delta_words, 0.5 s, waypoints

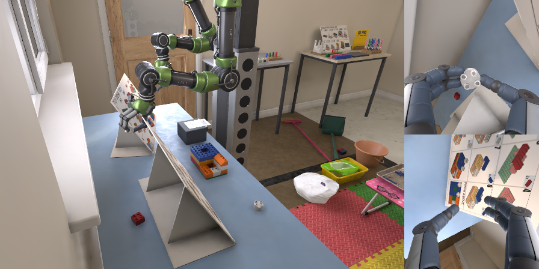R -257 453 1394, -44 84 -32, -77 -54 -34, 46, tips 0 -32 146, 12 31 147, -12 32 147. L -280 486 928, -51 78 -36, 44 60 67, 24, tips 0 20 128, 12 -19 130, -12 -22 130. Base. Camera 660, 0 47 88, 100 -1 0

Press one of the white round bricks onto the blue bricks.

R right 0 open 1t500500500i500500500m500500500 L right 120 up 30 away 30 tipnear 23 cw 37 tipright 17 close 15t500490495i500510496m500513492 B500500500
